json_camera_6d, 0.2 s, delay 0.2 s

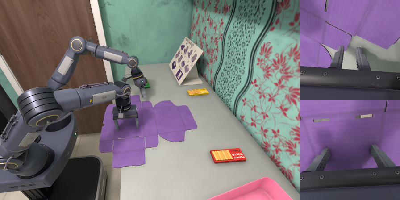R -118 137 828, 4 81 58, -99 9 -6, 92. L -38 -26 1017, 28 89 35, -34 -25 91, 26. Base. Camera 1402, -4 -81 -58
{"right": {"position": [-0.118, 0.137, 0.828], "rotation": [0.106, 0.572, -0.813, -0.993, 0.094, -0.064], "gripper": 0.092}, "left": {"position": [-0.038, -0.026, 1.017], "rotation": [-0.898, 0.373, -0.232, -0.338, -0.250, 0.907], "gripper": 0.026}, "base": [0.000, 0.000, 0.000]}

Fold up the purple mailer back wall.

{"right": {"position": [-0.118, 0.137, 0.828], "rotation": [0.105, 0.573, -0.813, -0.994, 0.094, -0.063], "gripper": 0.092}, "left": {"position": [-0.033, -0.025, 1.013], "rotation": [-0.857, 0.404, -0.321, -0.402, -0.132, 0.906], "gripper": 0.031}, "base": [0.000, 0.000, 0.000]}
